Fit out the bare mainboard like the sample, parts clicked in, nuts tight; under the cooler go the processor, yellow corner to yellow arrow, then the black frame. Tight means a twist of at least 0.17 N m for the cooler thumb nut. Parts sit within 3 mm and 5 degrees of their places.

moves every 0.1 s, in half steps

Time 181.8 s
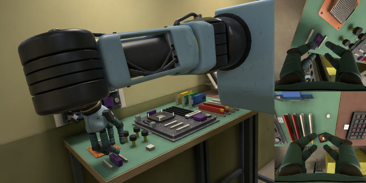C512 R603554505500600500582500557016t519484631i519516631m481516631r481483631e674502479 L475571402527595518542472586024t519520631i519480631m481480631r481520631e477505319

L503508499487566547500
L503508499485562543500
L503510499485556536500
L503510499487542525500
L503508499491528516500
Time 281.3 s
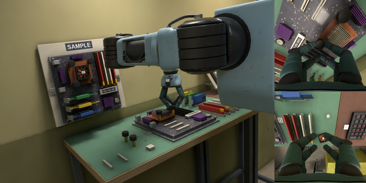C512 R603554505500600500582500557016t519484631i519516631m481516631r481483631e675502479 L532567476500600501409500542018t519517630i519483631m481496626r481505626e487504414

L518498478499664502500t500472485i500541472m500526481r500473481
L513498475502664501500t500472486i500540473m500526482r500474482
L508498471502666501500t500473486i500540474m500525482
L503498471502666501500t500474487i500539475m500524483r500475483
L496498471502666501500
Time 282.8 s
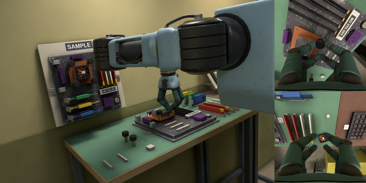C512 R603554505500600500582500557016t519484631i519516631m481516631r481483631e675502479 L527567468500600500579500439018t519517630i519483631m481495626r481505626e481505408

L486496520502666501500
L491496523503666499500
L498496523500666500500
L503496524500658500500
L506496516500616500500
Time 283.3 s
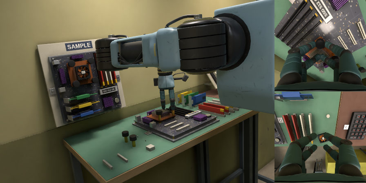C512 R603554505500600500582500557016t519484631i519516631m481516631r481483631e675502479 L526567473500600500479500402018t519517630i519483631m481495626r481505626e483505410

hold
hold
hold
hold
hold
L499496497500498500500t500487495i500520491m500512494r500488494
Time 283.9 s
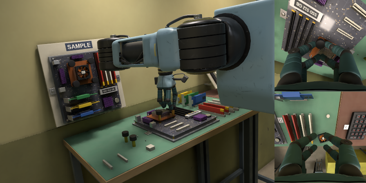C512 R603554505500600500582500557016t519484631i519516631m481516631r481483631e675502479 L526567474500600500452500412018t519517630i519483631m481495626r481505627e484505411

L501496496500488500500t500499500i500499500m500499500r500499500
L498496489500448500500t500502500i500498500m500498500r500502500e495490497
L496498481501402498500t500504500i500496500m500496500r500504500
L497498476501364498500t500505499i500495499m500491501r500509501
L500500471501346498500t500505500i500496500m500488503r500511503
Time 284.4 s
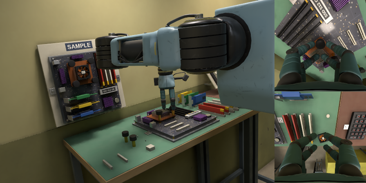C512 R603554505500600500582500557016t519484631i519516631m481516631r481483631e675502479 L526567472500600501501501400028t519522630i519478631m481489628r481512628e482504409

L507500473498340499500t500502500i500498500m500488503r500511503
L511500474498336499500t500500501r500509503
L516500477498336499500m500495501
L520500482500334500500m500497501
L524500487500334500500r500502500
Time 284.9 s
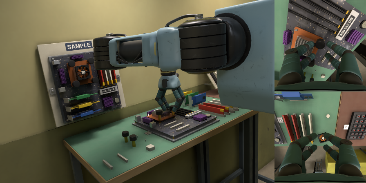C512 R603554505500600500582500557016t519484631i519516631m481516631r481483631e675502479 L529567468500600500590500457030t519523631i519477631m481478630r481522631e481504408

L526498491500334500500m500498501
L526498498501336498500r500501500
L525498503501336498500
L522500508501334498500e516496519
L520500514500334500500e519496518
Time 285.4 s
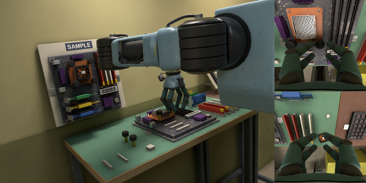C512 R603554505500600500582500557016t519484631i519516631m481516631r481483631e675502479 L533567469500600500578500563030t519523631i519477631m481477631r481523631e483505410

L515498517500334500500
L510498521500336500500
L504498522501336498500
L499498523501336498500
L494500523501334498500
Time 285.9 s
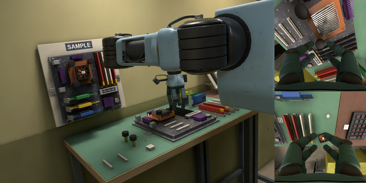C512 R603554505500600500582500557016t519484631i519516631m481516631r481483631e674502479 L535567473500600500477500597030t519523631i519477631m481477631r481523631e486504413

L488500521500334500500
L484500516500334500500
L479498512500336500500
L475498507501336498500
L473498503501336498500
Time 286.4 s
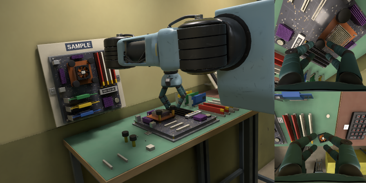C512 R603554505500600500582500557016t519484631i519516631m481516631r481483631e674502479 L531567477500600500402500521030t519523631i519477631m481477631r481523631e487505414

L473498496501334498500
L474498492500342500500
L482498490500384500500
hold
hold
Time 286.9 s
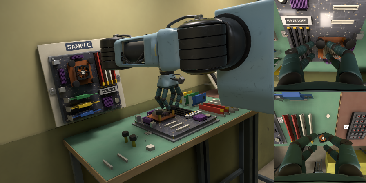C512 R603554505500600500582500557016t519484631i519516631m481516631r481483631e675502479 L528567476500600500418500442030t519523631i519477631m481477631r481523631e485505412

hold
hold
hold
L499500497500502500500t500494500i500505500m500505500r500495500
L499500497500504500500
Lt500494500i500505500m500505500
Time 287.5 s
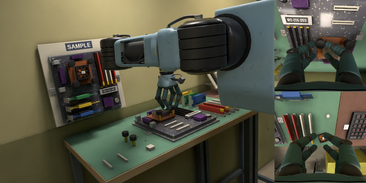C512 R603554505500600500582500557016t519484631i519516631m481516631r481483631e675502479 L528567476500600500418500442023t519519632i519480631m481481631r481519631e485505412

L501498498500510500500t500499500i500505500m500505500r500495500
L507498500500548500500t500492497i500510497m500510497r500491497
L515498503500594500500t500478490i500531484m500529485r500471485
L520500502500634500500t500467480i500544468m500541469r500459469
L524498500500654500500t500469481m500533474r500467474
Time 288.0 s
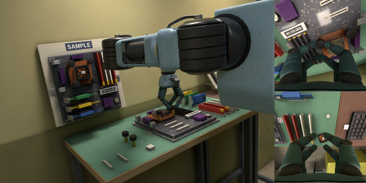C512 R603554505500600500582500557016t519484631i519516631m481516631r481483631e675502479 L530567477500600500401500488018t519516630i519483631m481495626r481505626e486505413

L526498494500662500500t499470484i500542471m500528480r500472480
L527496489500664500500t499472485i500541472m500526481r500474481e507494505
L523496484502664501500i500541473e502492501
L519498479502666501500m500526481r500474482
L515498474500666500500t500473486i500540474m500525482r500475483
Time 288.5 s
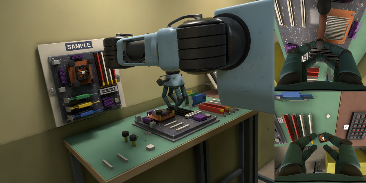C512 R603554505500600500582500557016t519484631i519516631m481516631r481483631e675502479 L534567475500600501445499584018t518516630i519483631m481495626r481505626e487504414

L509498472500666500500
L503498471500664500500i500539475m500525483
L499498470502664501500m500524483
L492498473502664501500
L487498474502666501500t500474487i500539476m500524484r500476484
